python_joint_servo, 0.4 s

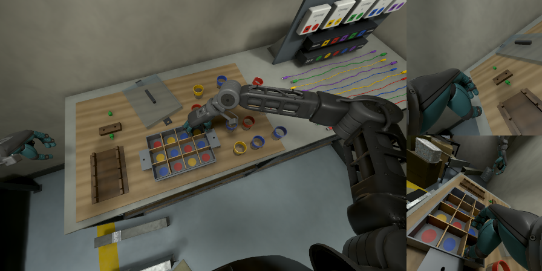R joints 70 49 -85 104 96 -50 -35, 487 -96 112, 0 2 -100, 15 99 2, 53, tips 15 13 125, 23 82 126, 7 82 125, -10 41 66. L joints 65 81 -68 109 67 -56 32, 546 420 200, 0 0 -100, -100 1 0, 27, tips 15 -26 124, 23 -68 125, 6 -68 125, -10 -40 66. Torso joints 416. Base. Camera 216 -20 697, 38 -14 -91, -34 -94 0
right.servo_j([1.223, 0.859, -1.482, 1.816, 1.674, -0.874, -0.612])
right.gripper.move(0.053)
right.move_thumb(0.015, 0.013, 0.125)
right.move_index(0.023, 0.082, 0.126)
right.move_middle(0.007, 0.082, 0.125)
right.move_ring(-0.010, 0.041, 0.066)
left.servo_j([1.138, 1.421, -1.193, 1.894, 1.171, -0.974, 0.559])
left.gripper.move(0.027)
left.move_thumb(0.015, -0.026, 0.124)
left.move_index(0.023, -0.068, 0.125)
left.move_middle(0.006, -0.068, 0.125)
left.move_ring(-0.010, -0.040, 0.066)
torso.move(0.416)
base.move(0.000, 0.000, 0.000)

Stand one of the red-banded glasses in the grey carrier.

right.servo_j([1.249, 0.821, -1.485, 1.696, 1.533, -0.813, -0.323])
right.gripper.move(0.061)
right.move_thumb(0.015, 0.009, 0.125)
right.move_index(0.023, 0.085, 0.125)
right.move_middle(0.007, 0.085, 0.125)
right.move_ring(-0.010, 0.041, 0.065)
left.move_thumb(0.015, -0.025, 0.124)
